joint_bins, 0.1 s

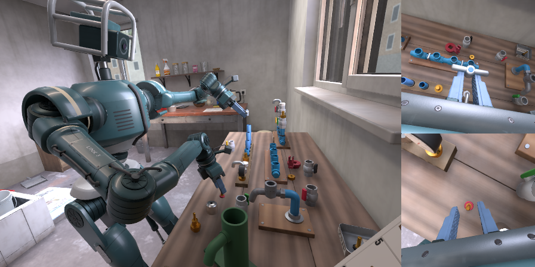R joints 63 15 -86 104 -130 79 46, 407 57 823, 26 22 -94, 67 -74 1, 34. L joints 77 68 -62 132 -124 85 62, 476 265 1063, 71 3 -71, 4 -100 0, 16. Torso joints 374. Base. Camera 579 -536 1222, -35 89 -28, 94 34 -9

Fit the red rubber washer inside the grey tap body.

127 128 129 129 127 127 130 80 128 128 128 128 128 128 128 0 128 128 128 128
